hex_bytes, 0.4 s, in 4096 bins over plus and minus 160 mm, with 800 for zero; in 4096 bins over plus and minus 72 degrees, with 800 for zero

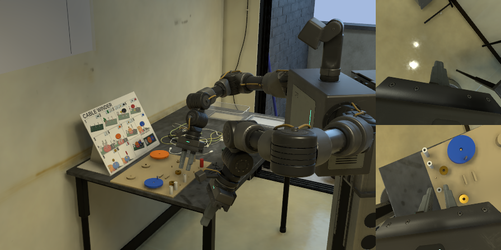R -10 846 1807, -24 91 -35, -82 0 58, 26. L 52 723 1177, -42 91 -5, -12 0 99, 0. Base. Camera 925, 0 34 94, 100 0 0

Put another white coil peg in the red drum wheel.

7E57FB847800800800C42800800800800800800FFF800800800
